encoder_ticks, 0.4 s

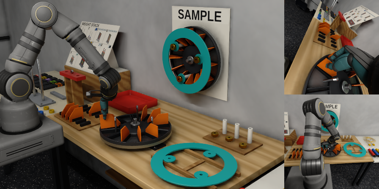R joints 0 26 -33 124 63 61 -134, 377 -67 904, -6 4 -100, 52 86 0, 0, tips 13 32 105, 18 45 106, 4 46 105. Torso joints 576. Base. Camera -351 -1185 1430, 61 73 -31, 76 -65 -4
2048,2340,1668,3456,2761,2738,520,0,13,32,105,18,45,106,4,46,105,576,0,0,2048

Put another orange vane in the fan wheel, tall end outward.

2045,2316,1673,3498,2808,2686,491,0,14,39,103,18,40,104,4,44,104,576,0,0,2048
